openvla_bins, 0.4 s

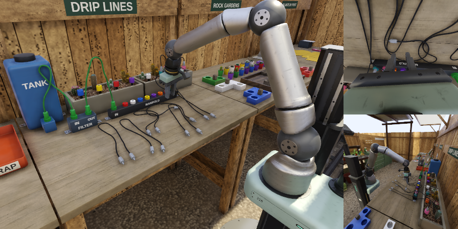R -9 -96 1016, -8 75 66, -69 44 -58, 26. Camera 495, 2 -88 -48

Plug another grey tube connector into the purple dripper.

158 152 109 61 148 79 61
